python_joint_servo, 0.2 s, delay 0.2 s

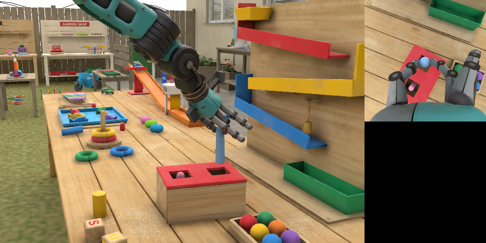R joints -4 69 62 -12 11 75, 776 118 211, 58 25 -78, 42 -91 2, 16, tips 0 -17 122, 19 81 113, 0 14 123, -19 81 113. Camera 357 -718 446, 35 91 -23, 93 -36 0
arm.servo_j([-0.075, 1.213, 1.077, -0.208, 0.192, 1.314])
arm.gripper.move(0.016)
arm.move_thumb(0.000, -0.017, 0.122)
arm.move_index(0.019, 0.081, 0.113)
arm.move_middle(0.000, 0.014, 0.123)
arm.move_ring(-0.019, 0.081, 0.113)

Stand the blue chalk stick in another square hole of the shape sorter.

arm.servo_j([-0.080, 1.240, 1.054, -0.200, 0.200, 1.310])
arm.gripper.move(0.002)
arm.move_thumb(0.000, -0.014, 0.121)
arm.move_middle(0.000, 0.010, 0.122)
